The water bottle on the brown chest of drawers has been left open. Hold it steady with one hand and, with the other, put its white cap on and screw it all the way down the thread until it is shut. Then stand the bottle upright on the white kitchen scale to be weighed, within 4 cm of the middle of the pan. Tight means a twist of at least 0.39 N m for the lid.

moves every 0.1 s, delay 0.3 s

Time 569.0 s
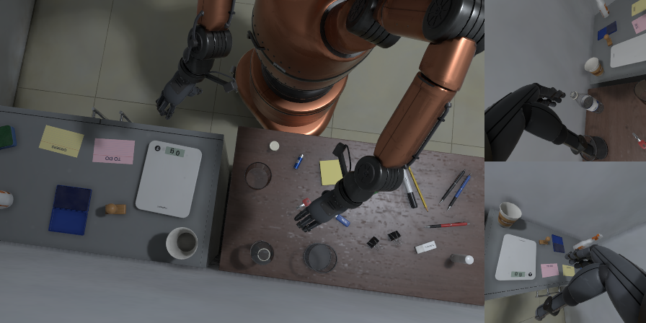C581 R465764329500600500421500439081t513490603i518589604m503590605r489590602e499678410 L541760266500600500579500561081t513510603i518411604m503411605r489410602e590674339

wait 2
Ri501500500r500491501
Rm501500500r500464495
Ri502500500m502500500r502446473
Rr502455456
Rr502478459
Rr501496477
hold
Rt500501500i500499500m500499500r500500497
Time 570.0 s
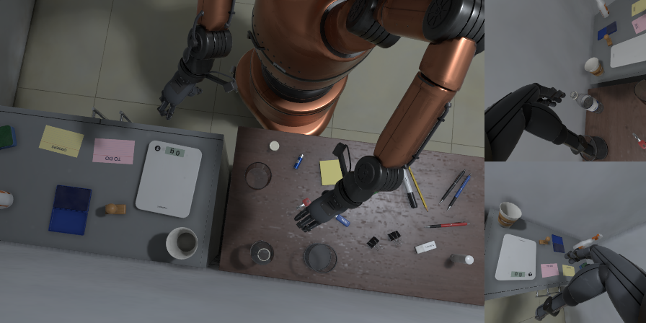C581 R465764329500600500421500439081t513490603i519589604m505590605r491538579e499678410 L541760266500600500579500561081t513510603i518411604m503411605r489410602e590674339

R502501500500498500500t500512501i500485501m500488500 L500501500500499501500
R506504499500496500500 L500503498501497503500
R510507498500493500500t500515501i500487500m500488500 L500506497502496506500
R514511497500490500500t500505500i500496500m500490500 L501508496503494509500
R518513496500487500500t500506500i500496500m500495500 L501510494503492511500
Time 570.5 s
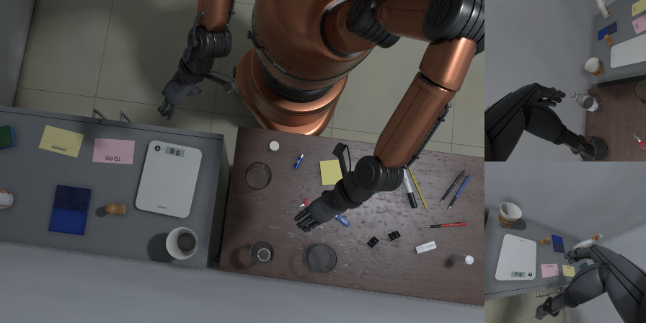C581 R465765329500600500421500438081t513492604i520585605m505587605r491534556e499678410 L541761265499600499579501561081t513510603i518411604m503411605r489410602e590674339

R521515495500485500500t500504500m500495500 L501511493503491513500
R522517495500483500500t500511500i500495500r500500499 L500512493504490514500
R523518495500483500500t500502500i500499500m500499500r501500500 L500513493504489514500
R523517495500483500500t501512499i500494500m500493499r500500499 L501514493504489514500
R523517495500483499500t500497500i500501500m500499500r500500501 L501513492504489514500
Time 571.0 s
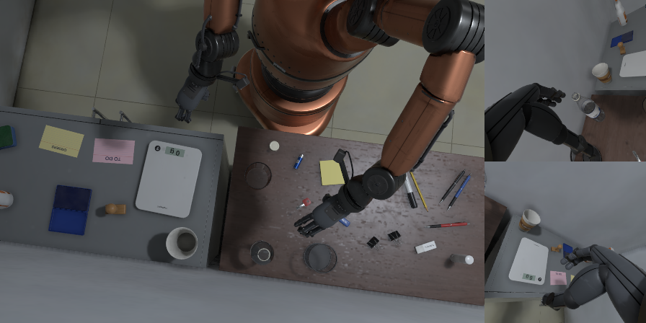C581 R473771327500600501435500424053t513506604i520571605m505573605r491534555e500678408 L541765263482598504570510571081t513510603i518411604m503411605r489410602e591677335

R523518495500483499500m500501500 L501513492504489514500
R522517495500483500500m500503500e504506488 L501513493504489514500
R523518495500483500500i500502500e487510493 L501514493504489514500
R522518495500483500500e474513496 L500514493504490514500
R521517495500483500500e473515496 L500514493504490513500
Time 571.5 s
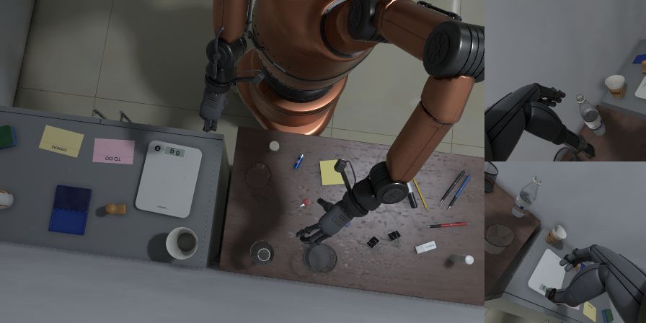C581 R486781324500600501463501407045t513511605i520569605m505569605r492534555e503680402 L541773259456590505550520584081t513510603i518411604m503411605r489410602e593682327

R522516495499483500500e477516494 L501513493504489514500
R523517495499483500500e482517492 L501514493504489514500
R523517495500483500500e486517490 L501514494504490514500
R522517494500483500500 L500514494504489514500
R522517494500483500500 L500514494504489513500
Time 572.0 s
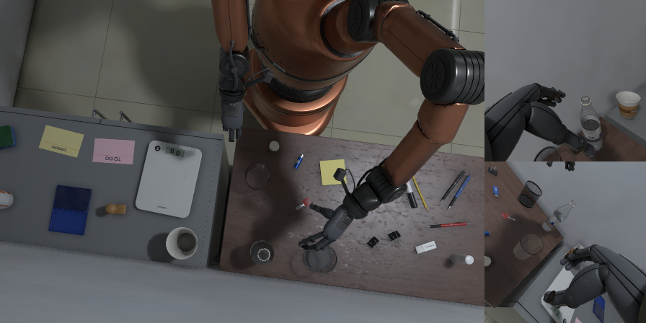C581 R498790321500600500494500400049t513508605i520571605m505570605r492534556e493687399 L540780255434575500527523594081t513510603i518411604m503411605r489410602e594690319

R522517495500483499500 L500515494504490513500e506521486
R522517495500483499500 L500514494504490514500
R523518495500483500500 L501514494504489514500
R523520495500483500500 L500515494504489514500
R522524496500484500500 L498516494504490514500
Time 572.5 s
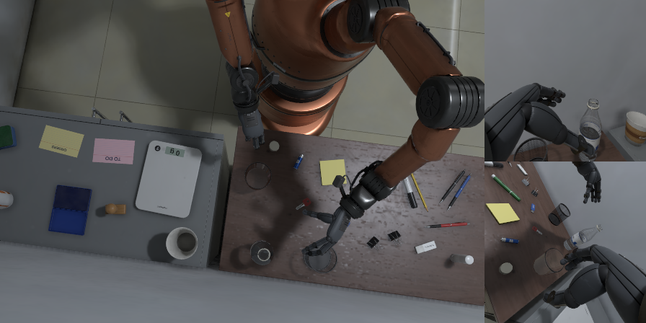C581 R510800318500600500526500403049t513508605i520571605m505570605r492534556e488697392 L540788251418556491502519598081t513510603i518411604m503411605r489410602e596700310

R520527496499485500500 L497516493504490513500
R515531496499488500500 L496518493504490513500
R510534497500492500500 L493520492503490513500
R506535499500495500500 L487523491503491511500
R502533500 L482524492502495507500
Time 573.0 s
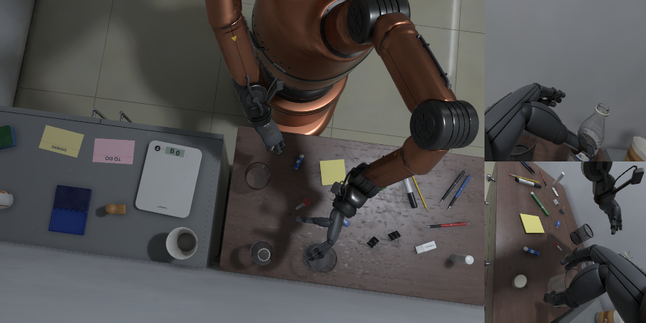C581 R522812316500600500554500416049t513508605i520571605m505570605r492534556e488708383 L539795247409535477479509597081t513510603i518411604m503411605r489410602e597714303

R500527500 L482520493501498503500
R500519500 L486514495500499501500
R500510500 L492508498
R500504501 L497503500
hold
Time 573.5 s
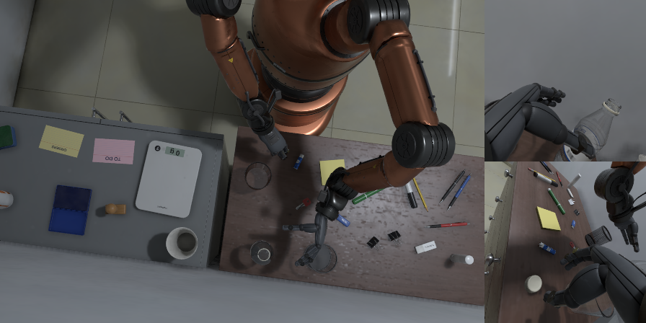C581 R525830315500600500561500421049t513508605i520571605m505570605r492534556e485725377 L532807243408521467466500594081t513510603i518411604m503411605r489410602e593730297

hold
R500500500 L499500500
R501503501 L494502499
R501508502 L486504498
R501512503 L477507495e489512497
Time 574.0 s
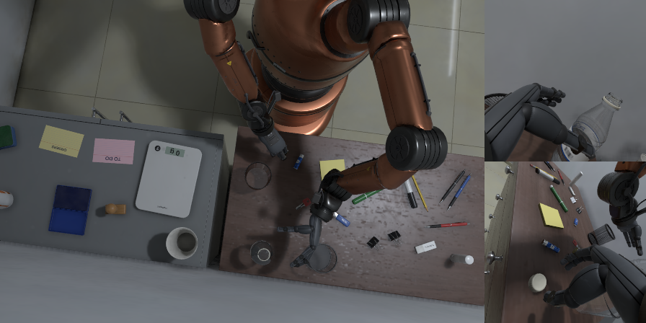C581 R525833315500600500561500421049t513508605i520571605m505570605r492534556e484728377 L530809242408521466466500594081t513510603i518411604m503411605r489410602e591733296

R501514503 L472510492
R502513503 L471512491500500499500
R501511502 L474511491
R501511501 L479510493
R500510500 L485509495
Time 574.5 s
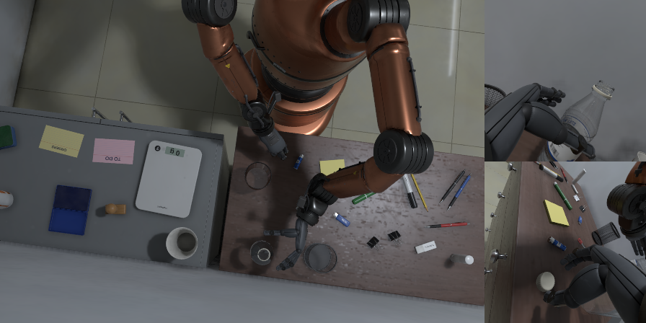C581 R526838316500600500561500421049t513508605i520571605m505570605r492534556e482733377 L519813239408521467466500594081t513510603i518411604m503411605r489410602e586738295

R500509500 L490509496
R500507500 L492508498
R501504501 L495504499
hold
hold
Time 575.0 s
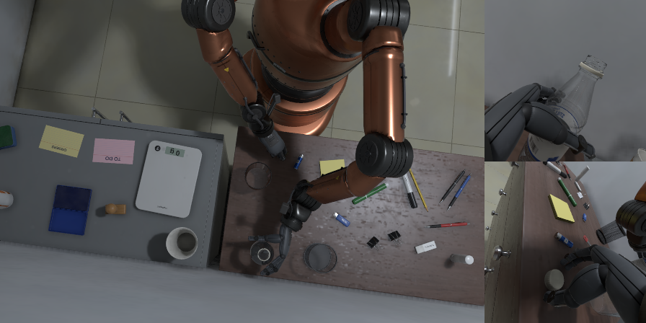C581 R526844317500600500561500421049t513508605i520571605m505570605r492534556e481739377 L510819236408521466466500594081t513510603i518411604m503411605r489410602e578745294

Rt500505500i500495500m500495500 Lt500496501m500505500r500505500
L500500500
Rm500495500 Lt500496501m500505500r500505500
Rt500504500i500495500m500495500 Lt500493500m500505500r500505500
Rt500504500i500495500m500495500 Lm500505500r500505500
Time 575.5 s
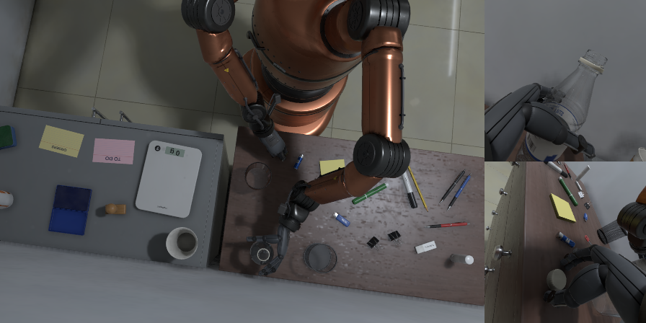C581 R526845317500600500561500421046t513510605i520569605m505568605r492534556e481740377 L509819236408521466466500594081t513509604i518411604m503413605r490412602e577747294

Rt500504500i500495500m500495500 Lt500495500m500505500r500505500
Rt500504500i500495500m500495500 Lt500495500m500505500r500505500
Rt500505500i500495500m500495500 Lt500494500m500505500r500505500
Rt500505500i500495500m500495500 Lm500505500r500505500
Rt499500500i500495500m500495500 Lt500499500m500505500r500505500
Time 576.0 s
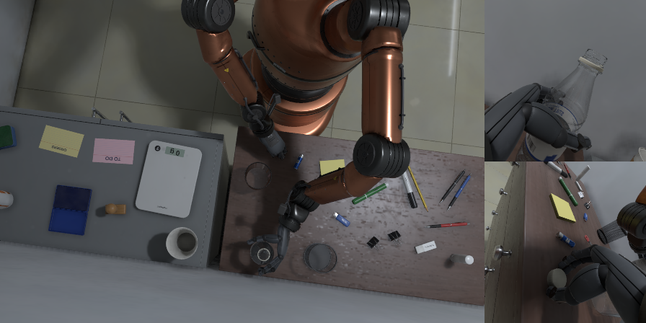C581 R526845317500600500561500421032t513516605i520561605m505561605r492534556e481740377 L509819235408521466466500594073t513501604i518411604m503420605r490420602e577747294

Rt500508498i500496499m500497499r500500499 Lm500505500r500505500
Rt502524492i499489497m500491496r500500498 Lm500505500r500505500
Rt505539483i498484493m499485492r500500497 Lm500505500r500505500
Rt505540480i497481492m499482491 Lm500505500r500505500
Rt505539481i497479492m499481491r500500498 Lm500505500r500502500
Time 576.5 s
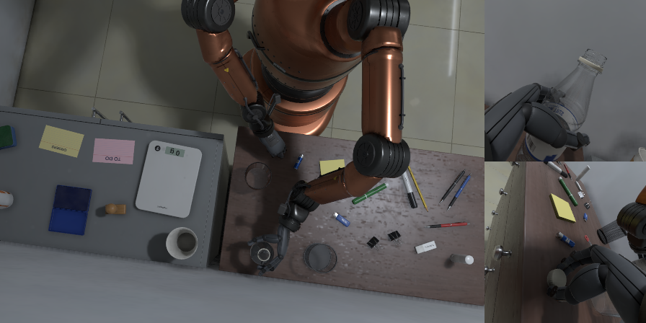C581 R526845317500600500561500421026t512518605i520556606m505557605r492534555e481740377 L509819235408521466466500594066t513498604i518411604m504428605r490428602e577747294

Rr500500498 Lm500505500r500499500
Rr500500498 Lt499499500m499500500r500496500
Rr500500498 Lt500482500i500509503m500504499r500497500
Lt502466495i499519504m500508498
Rr500500498 Lt503456489i499526504m501513496r500504500
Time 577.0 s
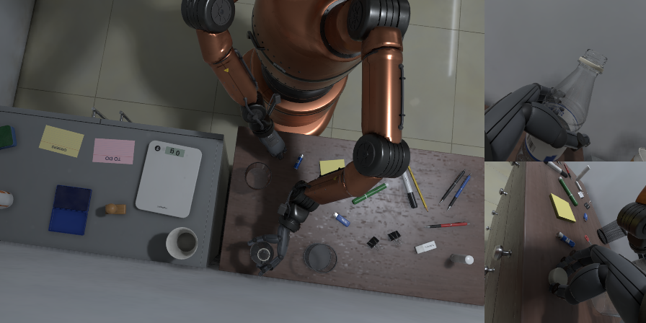C581 R526845317500600500561500421022t513522604i522556605m502556605r492534552e481740377 L509819235408521466466500594063t513498604i518411604m504433606r490430602e577747294

Lt503462490m500515496
Lt503463488i500522501m500520494r500506499
Rr500501498 Lr500506499
Lr500506499
Ri495479491m502481491 Lt502464488i500513500m501519494r500506500
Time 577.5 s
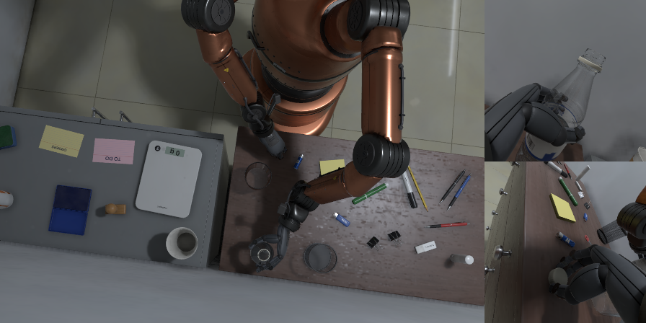C581 R526845317500600500561500421022t513521604i522556605m502556604r492534549e481740377 L509819236408521466466500594046t514487604i517421607m503434605r490430602e577747294

L501499501500500500500
Ri496478491r500501499
R500495500500499500500 L500496501
R500488500500497500500 L500490501
R500477501500493500500 L499481502
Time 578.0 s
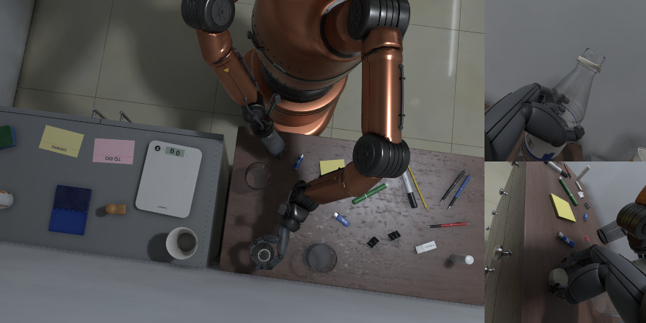C581 R526845317500600500561500421022t513521604i518557605m501555604r492535547e481740377 L509819236408521466466500594042t513486603i517427607m504435606r489431602e577747294

R500466501500488500500 L498472504
R498459502500485500500 L498464507e507468503
R494457504501482499500 L497458508e507463505
R490459508501481500500 L496458513500501500500e505461507
R486463510500481500500e514469506 L492459520500503500500e503463508
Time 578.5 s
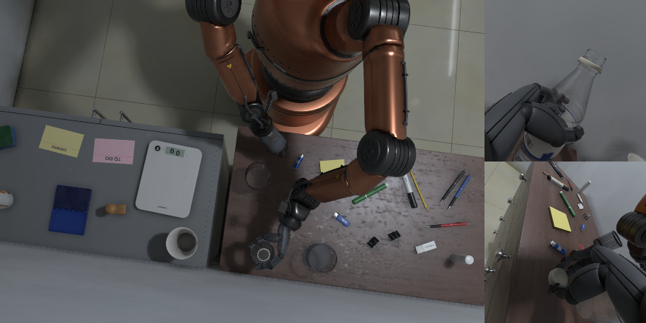C581 R526833317500600500571500430022t513521604i521556605m501555604r492536547e485730376 L509811237408521466466500594042t513485603i517427607m503436606r489431602e578740294

R483469511500482500500e512476505 L490468528500505500500e502470508
R481470511500481500500e512480505 L488477534500506500500e500477507
R481472512501481500500e511484504 L486487538500507500500e498486505
R480473512501481500500t503538481i496478491r500501500e508487504 L484494541500508500500e496493503
R479473513500482500500e507488504 L484497542500508500500e494497501
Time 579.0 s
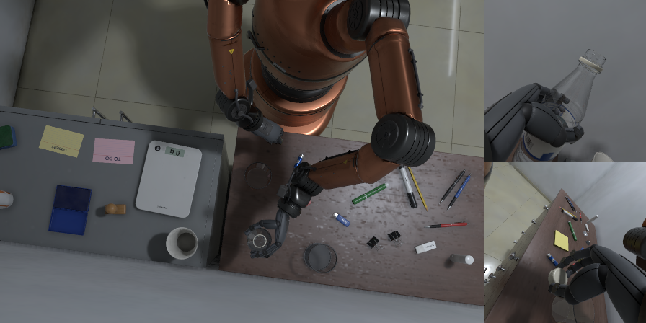C581 R519813321500600500591500458022t513521604i521556605m501555604r492536547e492711379 L505791247407521471470500596042t513485603i517427607m503436606r489431602e580721298

R480473513500482500500e506490504 L485499542500508500500
R481473513501481500500e507492502 L485500542500508500500
R480473512501481500500e510493500 L485500542500508500500t503466489i500511501
R480473512500482500500e511494499 L484499542500508500500
R480474513500482500500e511496499 L484499541500508500500
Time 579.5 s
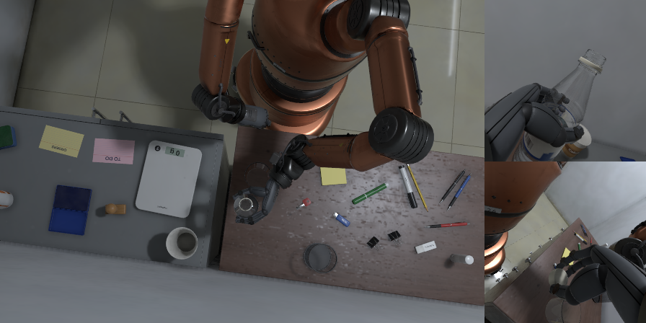C581 R508798327500600500600500492021t511521604i522555605m502555604r492537547e497703382 L496789270403521485484500599041t513485603i517427607m503436606r489431602e578717299

R480473513500481500500e511497498 L484499542500508500500
R480473513500481500500t506539481i495478490m503480490e510497497 L485499542500509500500
R480473513501481500500e506497499 L485499542500509500500
R480474513501481500500e500498502 L485499542500508500500
R480474513500482500500t507539481i498479492e497497504 L484500542500508499500
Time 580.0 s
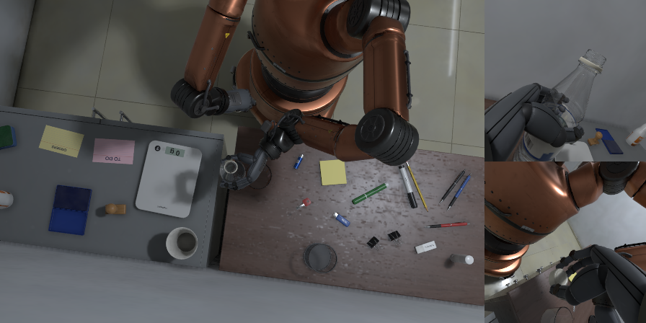C581 R497784334501600499596500528021t510521604i522555605m501555605r492537547e502700382 L487789293402521499499500600043t513485603i517425607m503436606r489431602e572719299

R479474513500482500500e501497502 L484500541500508499500
R480473513500481500500e503497501 L485499541500508500500
R481473512501481500500e502497502 L485499541500508500500
R481474512501482500500t501539480i502479492e503498501 L485500541500508500500
R480474513500482500500e507498499 L484501542500508500500
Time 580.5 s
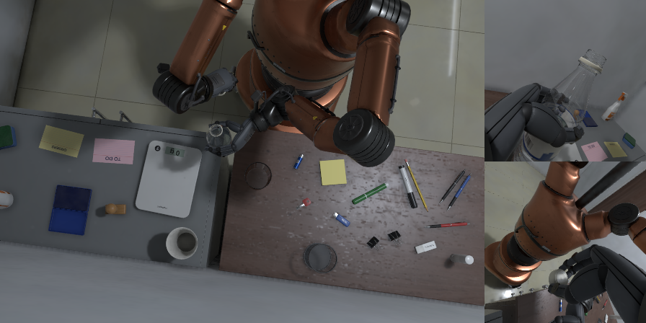C581 R485769341501600500580500560022t514521604i515557605m500554604r492537547e503698383 L479789316403521514514500599043t513485603i517425607m503436606r489431602e562723299

R481480512500481500500e509499498 L485503539500508500500
R483488511500481500500t499539480i501478491e511501495 L488505534500507500500
R485500509500482500500e515505492 L490509529500507500500
R488513508500483500500e516508490 L491513526500507500500
R490522507500485501500t503538481i496478490e515510489 L491516524499506500500
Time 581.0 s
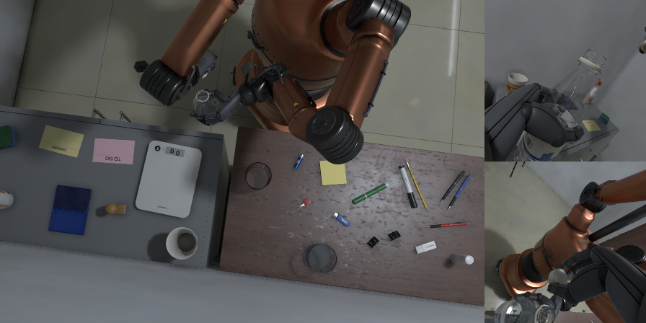C581 R475757347501600500555499584022t514521604i517557605m500554604r492537547e506696383 L470790338406521528529500596043t513485603i517425607m503436606r489431602e548729302

R492526506500487501500e513511490 L492518521499505500500
R494525504500489500500t508538482i493481491m503478488e510510491 L494516517500505499500
R496519503500491500500t510537482m503475487e508508492 L496512512500504499500
R498512502500495500500e507506495 L498507507500502500500
Rt517534483m496476489
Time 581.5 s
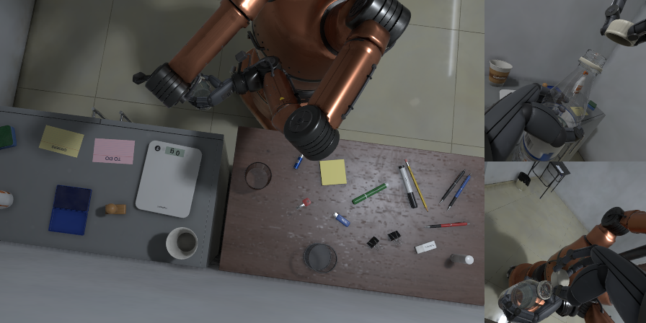C581 R469766351501600500529500596016t505523603i525546602m501558605r492537547e513701378 L465798352410521538539500592043t513485603i517425607m503436606r489431602e538739305

Rt521531486i493490494m496477489
R500499500500500501500t523524491i494494497m498478490
Rt520525491i494494497m502476488
R500500500501500499500t519525491i495491497m498479491 Lt504466490i500512501m500518494
R500501500502500497500t511527489i497491497m497485494e497507496
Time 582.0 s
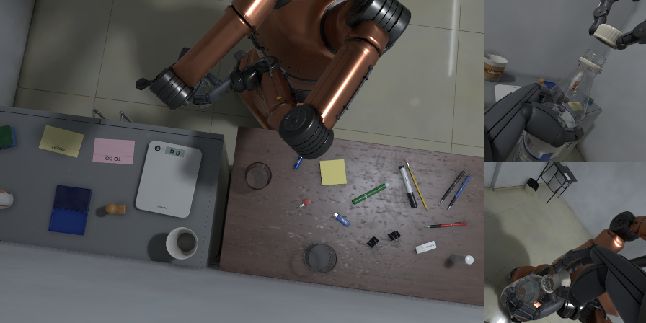C581 R468771351501600500522500597016t501525602i523547603m505562606r492537547e516703376 L464801354411521541542500591043t513485603i517425607m503436606r489431602e535743307

R499502500503500495500t504528489i498491497m497488496e495514492
R498503499505500494500t497528489i500489497m497487496
R498503499506500494500t496515492i500490496m499493498 Lt503466490r501504500
R498503499504500495500t493489506i502502502m500504505r500497509 L500499501
R499502500502500497500t494490506i500499501m500504505
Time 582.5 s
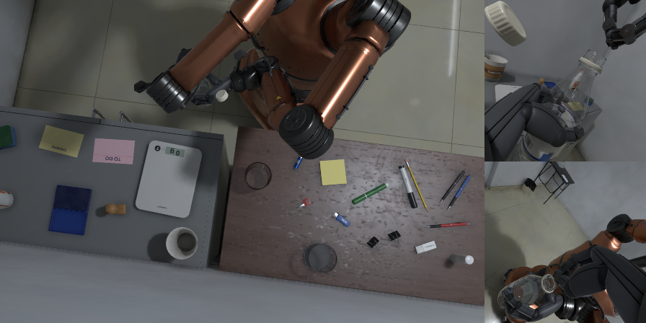C581 R467771351506600504522495597000t520540598i518547603m506544600r492537547e515706374 L465801354411521541541500591043t513486603i517424607m502436606r489432602e535743307

R500500500501500498500t495491506i500498501m500503505
R501499500t498498503i500496501m500498502
Rt499503501i500496500m500497501
R500499500t500500501i500499500m500503500
R499494501t500483500i501518501m500518500
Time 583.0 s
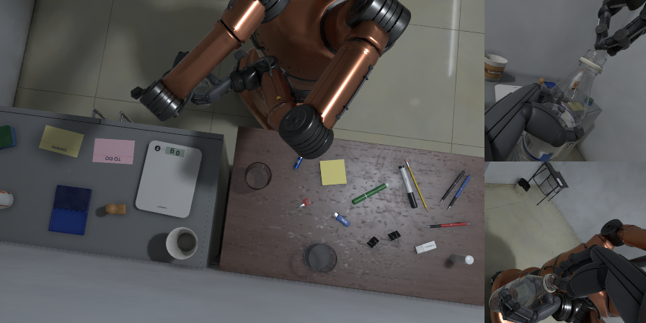C581 R467772351512599510522487597000t513533604i520547605m505545605r492533555e510712372 L465801354411521541541500591043t513486603i517424607m502436606r490431603e535743307

R498487503t500474500i500523501m500526500
R496479507500502500500i500519500
R493473510500505501500t500486499i499513499m500513500
R488476515500509502500m500505499
R484486520500514502500
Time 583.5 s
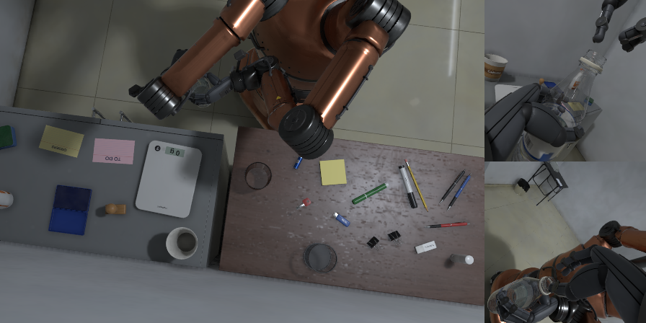C581 R466769352512599510522487597032t513517606i521561607m505562606r492534556e509711373 L464801354411521541541500591043t513486603i517424607m502436606r490431603e535743307

R482495522499517502500
R482499521499517503500t500499500
R483500520500517503500
R483500520500517503500
R483501520500517503500
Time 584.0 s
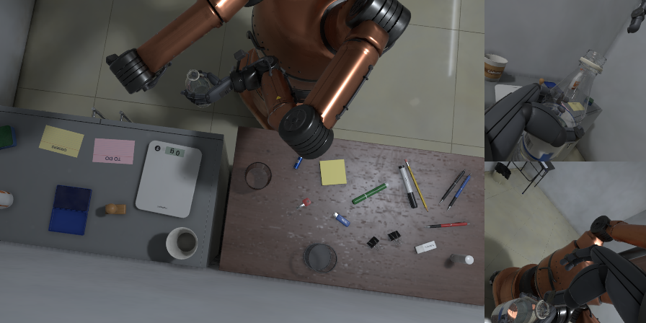C581 R458761360511599506544490589049t513509605i520570606m505570605r492534556e504705378 L464801354411521541541500591043t513486603i517424607m502436606r490431603e535743307

R483501521499517503500
R483501520499517503500
R483501520500517503500
R483501520500517503500
R483501520499517503500
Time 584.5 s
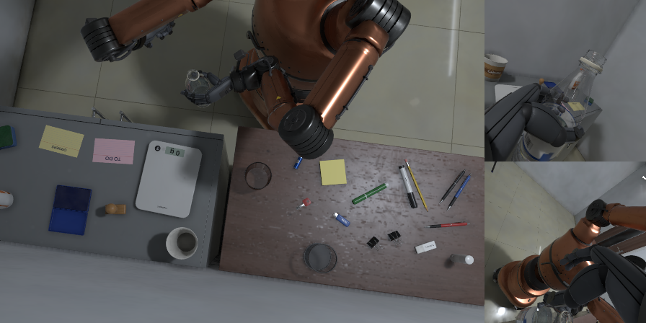C581 R448761371507600503570493571050t512508605i520570606m505570605r492534556e496703382 L464801354411521541541500591043t513486603i517424607m502436606r490431603e535743307

R485500518499515503500
R488500516500513503500
R491500511500510502500
R494500508500507501500
R497500504
